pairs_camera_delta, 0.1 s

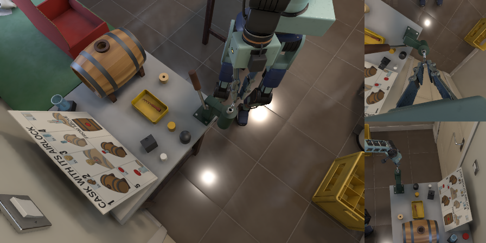R 167 -85 606, 2 54 84, 100 -8 3, 13. Camera 1610, 0 -37 -93

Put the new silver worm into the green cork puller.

position x=+0 y=+0 z=+1 grip=-7
